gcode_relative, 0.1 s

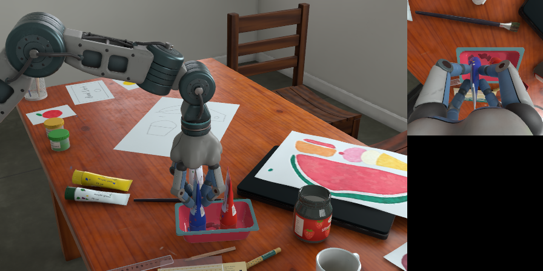R 4 -581 99, 0 0 -100, -93 -37 0, 30, tips 0 -26 156, 22 0 155, 0 23 155, -25 0 156. Camera -757 -203 686, 79 -41 -46, -47 -88 -1

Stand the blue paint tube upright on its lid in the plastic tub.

G91 G1 X0.0 Y0.0 Z0.0 A0.0 B0.0 C0.0 S15.6
M100 (middle) -1.0 -0.5 0.1
